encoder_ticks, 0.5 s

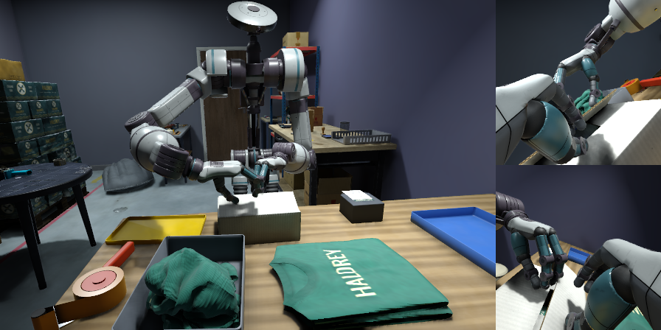R joints 59 41 -58 76 126 -69 -71, 663 -118 160, -20 46 -86, 9 89 45, 46, tips 21 27 152, 30 92 155, 6 93 154. L joints 7 10 -26 119 8 -36 2, 583 -58 133, 54 -31 -78, -69 37 -63, 12, tips 21 -43 153, 30 -75 155, 6 -74 154. Torso joints 561. Base. Camera 1473 -172 473, -96 8 -26, 9 100 -3
2718,2510,1383,2909,3486,1262,1244,46,21,27,152,30,92,155,6,93,154,2125,2165,1751,3397,2134,1634,2074,12,21,-43,153,30,-75,155,6,-74,154,561,0,0,2048

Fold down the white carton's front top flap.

2700,2505,1379,2895,3482,1281,1191,48,21,20,154,30,90,155,6,91,155,2127,2167,1750,3394,2135,1633,2072,35,19,-20,156,30,-76,155,5,-77,155,560,0,0,2048
